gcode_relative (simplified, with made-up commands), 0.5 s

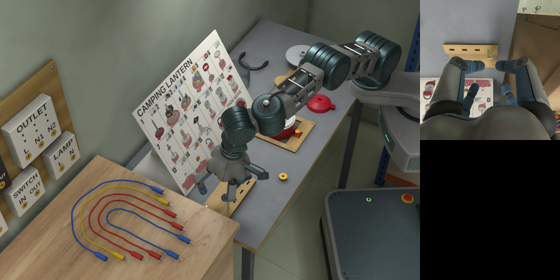R 658 274 109, 15 -10 -98, 97 23 12, 61, tips 0 -28 158, 29 0 157, 0 51 158, -51 0 157. Base. Camera 673 1286 1370, 1 -68 -73, -100 2 -3

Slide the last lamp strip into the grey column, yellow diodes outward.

G91 G1 X-0.1 Y0.3 Z-18.9 A0.0 B0.0 C0.0 S60.9
